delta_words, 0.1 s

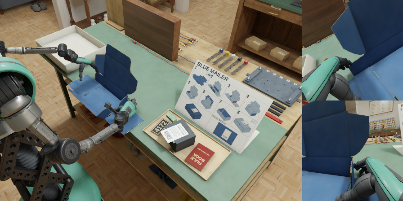R -159 1007 968, -37 63 68, 73 -27 63, 89, tips 28 -6 124, 21 97 127, 4 98 125, -12 94 122, -27 95 107. L -377 970 1189, 14 96 -24, -79 -4 -61, 96, tips 15 13 123, 21 -106 124, 4 -106 125, -12 -107 121, -28 -104 102. Base. Camera 1847, 0 71 71, 100 0 0

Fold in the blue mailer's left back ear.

R left 4 down 7 tipright 1 open 1t487498500i501503498m500500500r500501500 L left 3 down 11 near 41 tipaway 1 tipleft 1 close 1t500500500m500500500r500500500 B500500500
